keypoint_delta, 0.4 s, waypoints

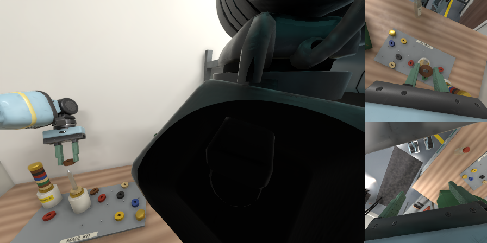R 56 149 87, 0 100 0, -93 0 36, 110. L -432 296 383, 23 86 -45, -90 1 -44, 33. Base. Camera 522, 0 34 94, 100 0 0

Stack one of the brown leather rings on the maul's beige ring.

L513502475511501506490501496
